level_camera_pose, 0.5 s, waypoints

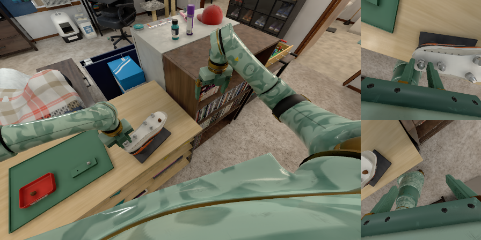R 129 398 408, 0 100 0, 95 0 31, 110. L -245 538 239, 0 100 0, 71 0 70, 28. Base. Camera 711, 0 83 56, 100 0 0
R532599352500600500595500531110 L439635310500600500571500570028 B500500500

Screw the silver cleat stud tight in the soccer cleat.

L439635310500600500529500596028
